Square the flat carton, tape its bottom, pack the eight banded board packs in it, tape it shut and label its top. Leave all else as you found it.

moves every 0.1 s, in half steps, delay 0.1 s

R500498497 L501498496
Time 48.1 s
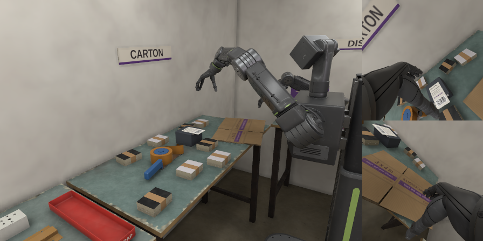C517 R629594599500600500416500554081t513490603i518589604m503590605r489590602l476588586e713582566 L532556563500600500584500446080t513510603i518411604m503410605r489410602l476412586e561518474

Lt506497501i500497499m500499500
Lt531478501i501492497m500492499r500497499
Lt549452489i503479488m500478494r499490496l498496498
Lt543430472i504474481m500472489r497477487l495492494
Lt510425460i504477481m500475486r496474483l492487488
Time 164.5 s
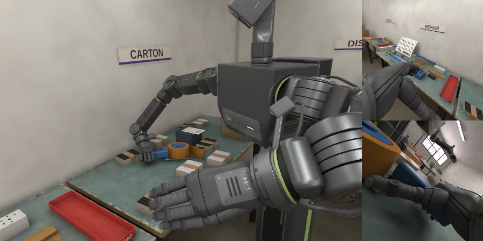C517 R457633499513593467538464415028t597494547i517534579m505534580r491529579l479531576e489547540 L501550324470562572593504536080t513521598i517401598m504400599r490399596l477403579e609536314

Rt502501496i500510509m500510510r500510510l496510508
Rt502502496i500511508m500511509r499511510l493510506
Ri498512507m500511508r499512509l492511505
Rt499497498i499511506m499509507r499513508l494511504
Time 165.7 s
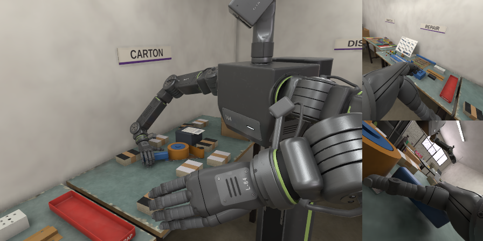C517 R457631499513593466538464415050t597493545i518551599m504559603r490563603l473561592e490546541 L500550325469561573593503536080t513521598i517401598m504400599r490399596l477403579e608536313

R503404500t500499500i500504503m500503503r500498500l499506501 L474510536517490494500
R501384496499502499500t499499501i499504503l499506500 L472510537518490495500
R498376490498508493500i499504503l500504500 L472512537518490495500
R495386476497518480500i499504502r500501500 L471512539520490494500
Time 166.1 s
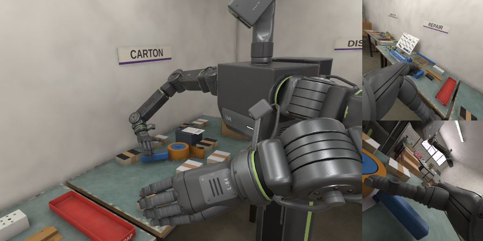C517 R457614498513593466537464414055t597492546i518556603m504562605r490561603l472568592e497539547 L495552331467554577591496541080t513521598i517401598m504400599r490399596l477403579e605535312

R491404458494528463500t500499500i500505502m500499500 L470512537520488494500
R485422441492540451500 L470512537520488494500
R480436431490546441500 L470512537518488495500
R483450437492544445500 L475510532515490495500
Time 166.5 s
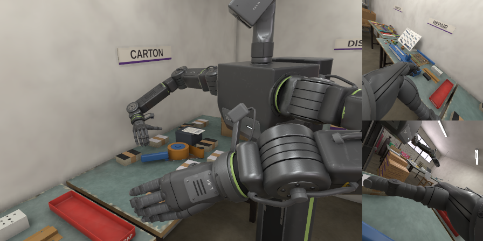C517 R455599489527587460510456411055t597493547i518561605m504561605r490562603l471568592e499537548 L489554337464547581588488546080t513521598i517401598m504400599r490399596l477403579e601533310

R489466454494532461500 L485508524511494497500
R495478470497520475500e499504499 L492504514507496498500
R500486480497514483500e500504500 L496502510504498499500
R498488484497512486500e503506500 L497500509504498499500
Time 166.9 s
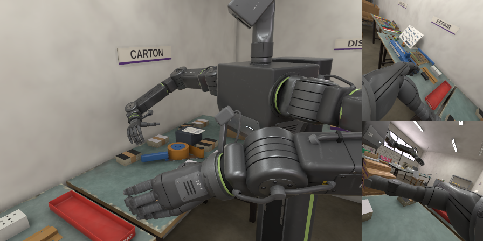C517 R454594483537580453488454412055t597493547i518561605m504561605r490562603l472569592e498537548 L487555340462543582586484548080t513521598i517401598m504400599r490399596l477403579e599533310

R497490486497512489500e501508501 L496500507
R497490486497510489500e501508501 L496502507503498500500
R497490486497510489500e501508501 L496502507503498500500
R500490486497510489500e501510501 L496500507504498499500
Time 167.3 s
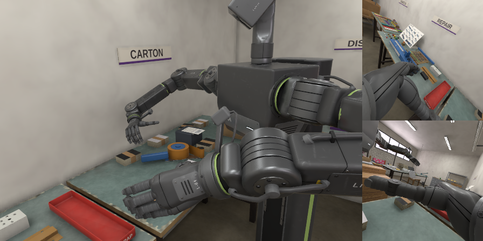C517 R453593480540577450479455413055t597493547i518561605m504561605r490562603l472569592e499538548 L486555341461542582586483549080t513521598i517401598m504400599r490399596l477403579e598533309

R500490486497512489500e509516503 L497500509504498499500
R500488483497514486500e509518503 L496502510504498499500
R494476469495526470500e513524504 L489506517508496497500
R488462449494538455500e517526505 L479508527513492496500
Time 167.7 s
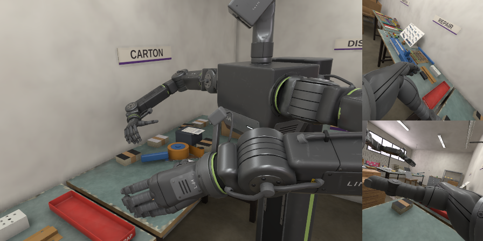C517 R452591477542573446468456416055t597493547i518561605m504561605r490562603l472569592e500541548 L485556343461540583585481549080t513521598i517401598m504400599r490399596l477403579e596533309

R486454434490548444500e517524505 L474510533517490494500
R483450428490552438500e517520505 L471512536518490495500
R484448424492554437500e516522504 L471512539518490495500
R484448424490554435500e514522503 L471512539518488495500
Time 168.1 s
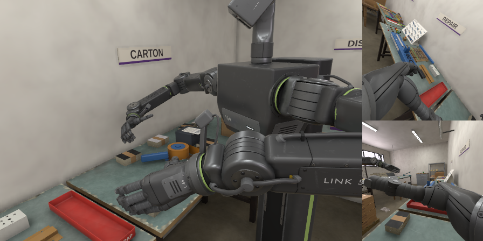C517 R450583465547555431434470431055t597493547i518561605m504561605r490562603l472569592e503544549 L479558349457533584581473552080t513521598i517401598m504400599r490399596l477403579e591532308

R486448422490556435500e507510501 L471512539520488494500
R487448424489554437500e496494499 L472510537520490494500
R489450428490550441500e484476496 L474510536517490494500
R489454434493546446500e479472493 L477508533515492495500
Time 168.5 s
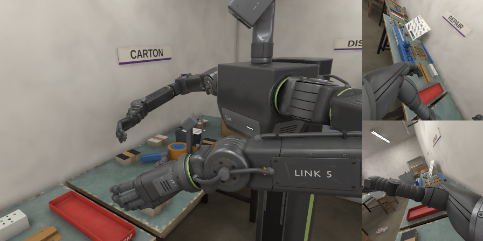C517 R447574452541536416411497456055t597493547i518561605m504561605r490562603l472569592e503544549 L474559355453525585577465553080t513521598i517401598m504400599r490399596l477403579e583531307

R492460442493542452500 L479508527514492497500
R493464452494536461500 L482506524514492497500
R496468460494530466500 L486506520511494497500
R498470465494526469500 L488504519508494497500
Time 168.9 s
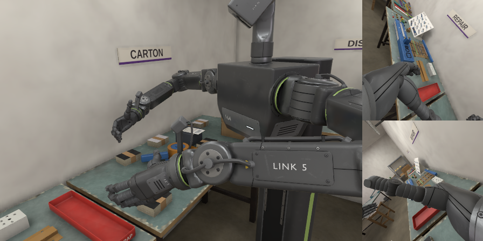C517 R445568443529525408405519475055t597493547i518561605m504561605r490562603l472569592e499540548 L470561359450520584574459554080t513521598i517401598m504400599r490399596l477403579e578532306

R498472465495526470500 L488504519508494497500
R496468455495530465500 L485506521511494497500
R492462448494536458500e470566471 L481508526513492496500
R488462452494538461500e468574467 L482508524511494497500
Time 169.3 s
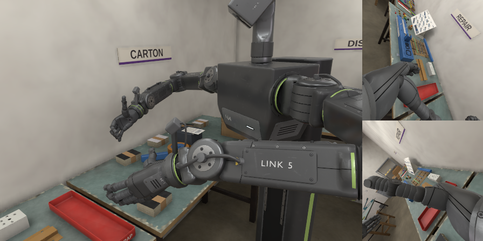C517 R445563435520518404408537488055t597493547i518561605m504561605r490562603l472569592e495544545 L468562362447516583571455554080t513521598i517401598m504400599r490399596l477403579e574535306

R488474472495530473500 L489504517
hold
R500494497
hold
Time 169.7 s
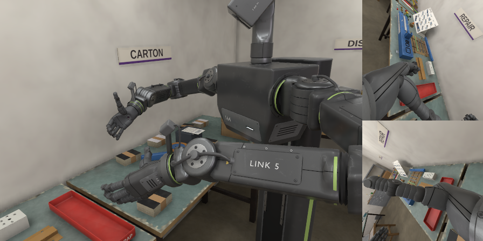C517 R443560431509514401412548499055t597493547i518561605m504561605r490562603l472569592e493550542 L466562364446514583570452553080t513521598i517401598m504400599r490399596l477403579e572536306

hold
Rt501511503i501515500m499520503r499518501l498511496
Rt497544511i504549486m500567482r495560479l495530484
Rt480572514i504555478m500563480l494529484
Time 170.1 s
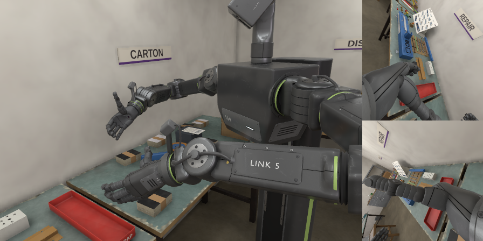C517 R443560431509514401412548499065t599505550i519579605m503586609r488585603l470581588e492551542 L466562364446514583570452553080t513521598i517401598m504400599r490399596l477403579e572536306

Rt453581511l497518488
Rt452556507m500511489l500507494
Ri501505495m500504496l500504496
Ri501502497l500504495
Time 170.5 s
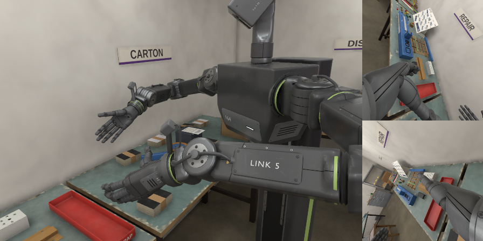C517 R443560431509514401412548499027t554584563i522619583m504628587r485622582l467601575e493551542 L466562364446514583570452553080t513521598i517401598m504400599r490399596l477403579e572536306

Rt493504500l500502497
Rt496502500i500501499
Rl500501499
Lt511493503i501497498m500498500
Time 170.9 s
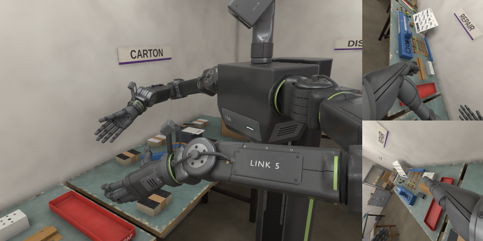C517 R443560431509514401412548499025t547587563i523621581m504629586r485622582l467603572e493551542 L466562364446514583570452553080t513521598i517401598m504400599r490399596l477403579e572536306

Ri500500499 Lt538469503i502490494m500494499r499497499l499499499
Ri500501498 Lt552442491i504485489m500481494r498489495l497498498
Rt501500500 Lt541423474i504484487m500475489r497486492l494497497
Ri500501499 Lt505420462i503488489m500481490r496487491l492494494
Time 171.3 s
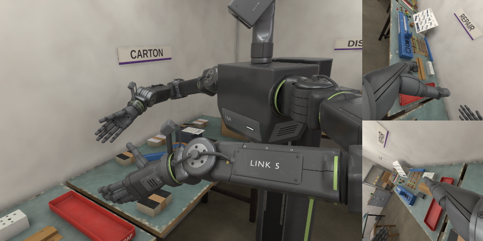C517 R443560431509514401412548499025t547587563i522620583m504629586r485622582l467603571e493551542 L466562364446514583570452553073t566470592i521386588m504382594r488390591l474403579e572536306

Lt483443470m500492494r497491492l492493492
Rt501500500 Lm500496496l495495494
Rt499500500i500502498 Lt486490498r500496497
Lt493497500l499499498
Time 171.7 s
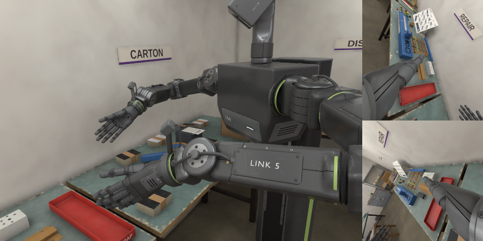C517 R443560431509514401412548499026t548587563i523621581m504629586r485622582l467603571e493551542 L466562364446514583570452553026t551414562i522380582m503372586r485380583l467398574e572536306

Rt500500499 Lr500498498 B497498497
Rt499501500 B492495491
Rt498501500 L503498503500498500500 B486491484
Rt498501500 B480487477
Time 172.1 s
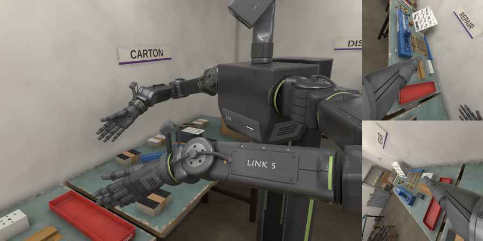C517 R445560437506514401412548501025t547587562i522621581m504629586r485622582l467603571e497550547 L466563369448514584571452552025t547413563i522380582m503371585r485378582l467399574e571536310

Rt501500500 L504496507t501500500 B474483470
Rt501500500 L503498506500500500500t500499500 B468479464
B463476458
B458474453
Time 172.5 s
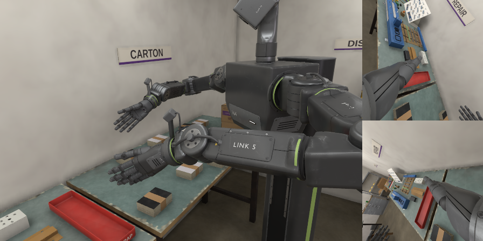C517 R455560464496514401413548511025t547587562i522621581m504629586r485622582l467603571e519550567 L469563394457514589576452544025t547413562i522380582m503371585r485378581l467399574e566537323

B454471448
Rt501500500 B450469444
B446467440
B443466437
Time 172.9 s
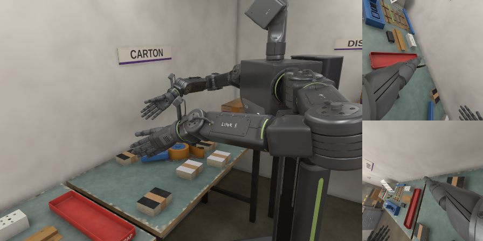C517 R476560504479514403416548525025t548587562i522621581m504629586r485622582l467603571e557550595 L478563433473514595582452531024t547413562i522380582m503371585r485378581l467399574e563537346

B441465434
Rt499500500 B440464433
B439463432
B438463432
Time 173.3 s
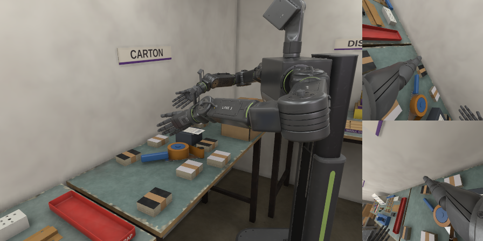C517 R511560546460514409423548542026t548587562i522621581m504629586r485622582l467603571e608550618 L498562476493514599587452513024t547413562i522380582m503371585r485378581l467399574e563537374

B438464432
Rt498501500 B440464433
B442465435
Rt501500500 B444466437
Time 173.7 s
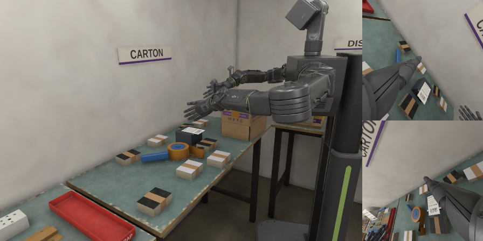C517 R553560580442514419433548556025t546588562i522621581m504629586r485622582l467603571e663550631 L527562514513514598588452495024t547413562i522380582m503371585r485378581l467399574e569537401

Rt501500500 B447468441
L501498496 B451470445
B455473450
Rt501499500 B460475454
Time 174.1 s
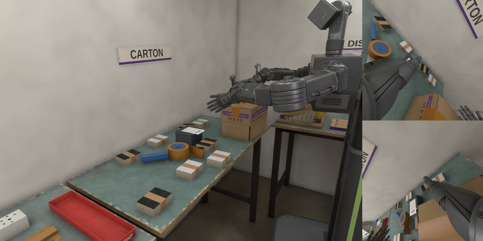C517 R593560601429514430443548567025t547587562i522621581m504629586r485622582l467603571e710551633 L556562541529514595586452481024t547413562i522380582m503371585r485378581l467399574e579537422

B465478460
Rt499500500 B470481466
Rt499500500 B476484473
B482488479
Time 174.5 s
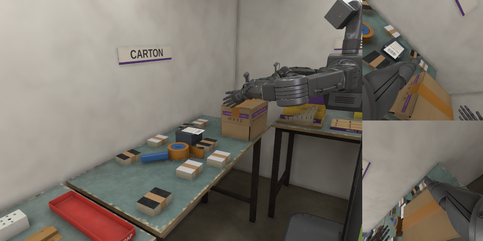C517 R620560611422514438451548573025t547587562i522621581m504629586r485622582l467603571e739551630 L577562555539514591583452472024t547413562i522380582m503371585r485378581l467399574e586537435

B488492486
B494496493
hold
hold
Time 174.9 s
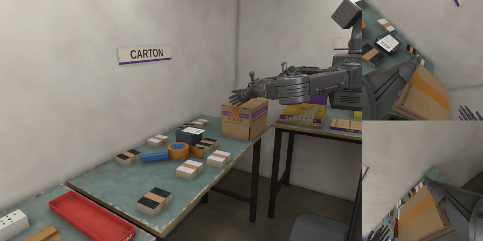C517 R627560613421514441453548574025t546587562i522621581m504629586r485622582l467603571e746551629 L582562558542514590582452469024t547413562i522380582m503371585r485378581l467399574e588537438

R503538494507500510500 L506536497507500510500
R510576490516500521500 L515570495517502519500
R515606484523500528500 L523598494523502528500e531630488
R515618481526500531500 L521608493526502531500e552658486
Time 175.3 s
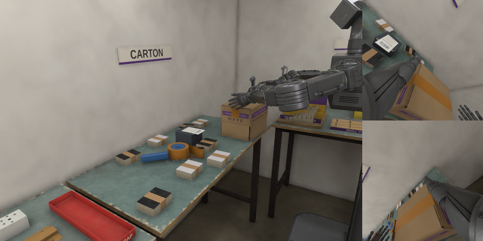C517 R627569612420511441449538577025t546587562i522621581m504629586r485622582l467603571e748557626 L583571558541511590586462465024t547413562i522380582m503371585r485378581l467399574e590547437

R512622481526500531500 L517612491526500531500e576674490
R514616483525502529500 L514608488525500529500e596670493
R512584487517502519500 L510580487517498519500e582626496
R508548491 L505548489e552572498
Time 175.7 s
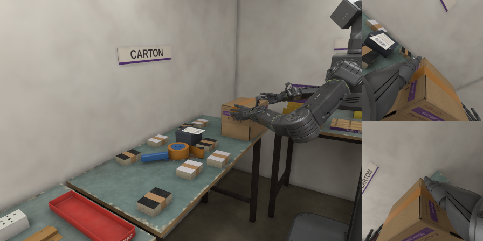C517 R628588610418505443444519581025t546587562i522621581m504629586r485622582l467603571e751576613 L585587557541506591590481460024t547413562i522380582m503371585r485378581l467399574e602572436

L503520494504496504500e523530500
R501504499501500501500 L501506499e507510501
Le501502501
hold
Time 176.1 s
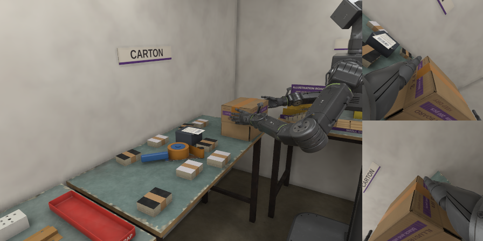C517 R629590609418505443444517581025t546587562i522621581m504629586r485622582l467603571e752579611 L585590557540505592591483461024t547413562i522380582m503371585r485378581l467399574e605576436

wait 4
R503500500
hold
hold
hold
R494510486506500506500 L513510510506502506500
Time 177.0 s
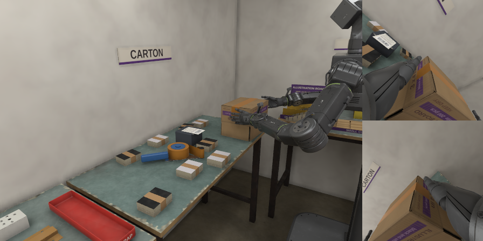C517 R629590609418505443444517581025t546587562i522621581m504629586r485622582l467603571e752578611 L586590557540505592591483461024t547413562i522380582m503371585r485378581l467399574e605576436

R485520475509500511500 L522522521509502511500
R480522466510500513500 L529524528510500513500
R477516466507500510500 L529518528
R478508468 L527508526
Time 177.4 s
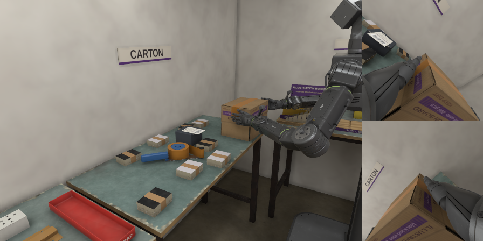C517 R626593605418503443443510582025t546587562i522621581m504629586r485622582l467603571e749586606 L589593561540503592591490460024t547413562i522380582m503371585r485378581l467399574e610584440

R480504472 L523502522503500503500
R485500478 L519498518501500501500
R488490486499500499500 L512492514499500499500
R490468493491500489500 L504468510491500489500i500500499e465472505
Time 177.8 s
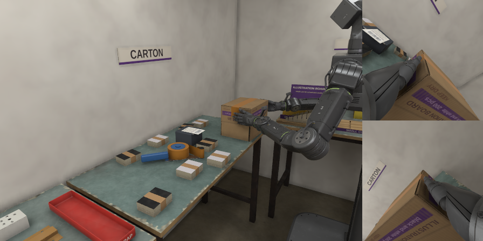C517 R623593602418503443444509582027t546587562i522622580m503631584r485622581l467603571e746589603 L592593564539502592592491461026t547413562i522379581m503369584r485378581l467399574e611587442

R489444497481500479500i500499500r501499501 L500444508483502478500r500501501
R486426500471498467500m501497503 L496426510472502465500i500501501
R482420505465496458500 L490422510464502457500m501503504
R478424509459496450500i501499501m501496504r501498503 L483424512457502450500i501501502m501504505l500499498
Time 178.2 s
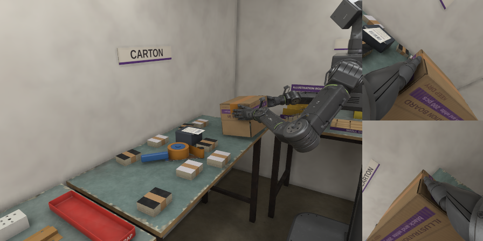C517 R621584603418508444448529580027t546587562i522622580m504631582r485623580l467603571e743580615 L591583566539508592589471464027t547413562i522378579m503368582r485376579l467398573e598574443

R473430513454496444500i500498501 L478430515454502444500m501505506l500499498
R468442519449496437500i500499500r501497504 L472442520449502440500i501503504m501506507r500502503l500499497
R464454520446494435500i500498501 L468456525448502436500r500502503
R458472523445492433500i500499500m500497504 L465474528446502432500r500503504
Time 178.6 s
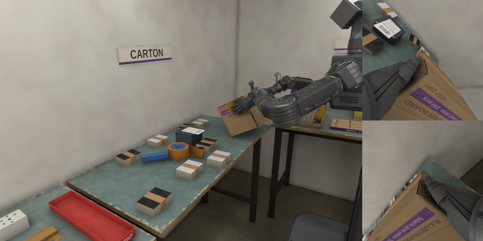C517 R615575606422519440464564567026t546587562i522621582m504630584r485622581l467603571e731567628 L585575569542519589574436478025t547413562i523379581m504370584r485377581l467398573e586554450

R454490525444492435500i500499500 L462492530446502432500i500502502m500505506l499499498
R451512525445494436500i500500498m500497504r500498502e384476516 L461512532448502433500m500506506
R451530525448494439500i500500498m500496504e387464513 L460530533452502434500
R452546524452496443500i501501497m500496505e394458509 L462546533456502439500
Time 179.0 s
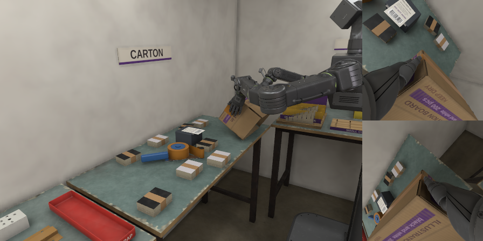C517 R608577611433527431492590543026t546587562i522621582m504630584r485622582l467603571e713563631 L578577573551527582544410503025t547413562i522380581m504370585r485378582l467399574e581548464

R455556523455496448500i501502496e400462500 L467556532461502443500e496504608
R461562521461498454500i501501496e405472492 L472562529467500451500r500501502
R466560515467498462500i500502496e413486483 L476560524472500459500m501506507
R478548509478500476500i500502495r500497503 L488548516483500472500r500501501e511522569
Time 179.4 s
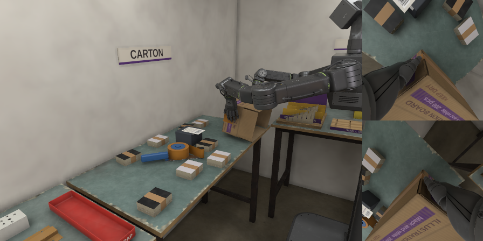C517 R601587615442529424519596522027t546587562i523622578m504631583r485623581l467603571e698557631 L572587577559529576517404523025t547413562i523379581m504370584r485378582l467399574e581549479

R489530503i500499500m499495506 L494532506i500502502r500502502e508522544
R503514506i500499503r500496504 L497516494m500507507
R514506508499502504500i499496506m500495506 L494504483503498500500i500502502m500507507
R536502512513502521500i499498503r500497504 L498500465517498517500i500501501
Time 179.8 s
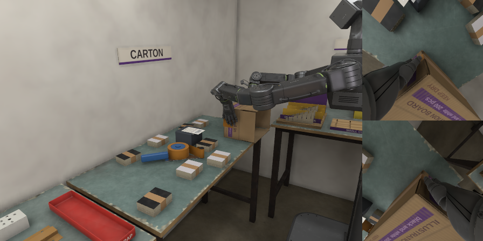C517 R601591617444529423524595518026t546587562i523622579m504629586r485620583l467603571e695558630 L570591577561528574512404527023t547413562i523381583m504373588r486381585l467398574e582552483

R553500509529500542500i500498502m500496504r500499502 L505498446535498539500i500499499
R568502490551500568500m500498501r500502498 L526502436554498565500m500500501r500497497
R573508468567500586500m500502497 L548508435567500586500m500496496
R571520455574500593500m500504496 L561518442574500593500i500499499m500495495
